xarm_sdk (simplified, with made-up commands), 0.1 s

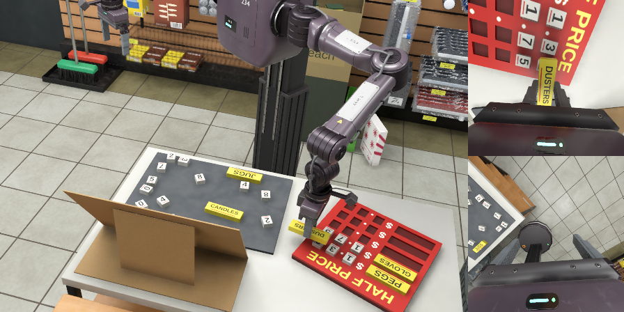R 462 -201 331, 0 0 -100, 0 -100 0, 110. L 335 573 68, 0 0 -100, 92 39 0, 31. Base. Camera 1156 1171 1084, -52 -59 -62, -77 63 5
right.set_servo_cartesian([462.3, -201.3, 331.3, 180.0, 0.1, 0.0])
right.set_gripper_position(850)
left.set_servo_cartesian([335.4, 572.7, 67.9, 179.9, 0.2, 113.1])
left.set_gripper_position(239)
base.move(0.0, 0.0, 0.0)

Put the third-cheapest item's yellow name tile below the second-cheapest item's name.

right.set_servo_cartesian([462.3, -201.2, 331.3, 180.0, 0.1, 0.0])
left.set_servo_cartesian([297.2, 619.3, 67.7, 179.8, -0.2, 111.1])
left.set_gripper_position(163)
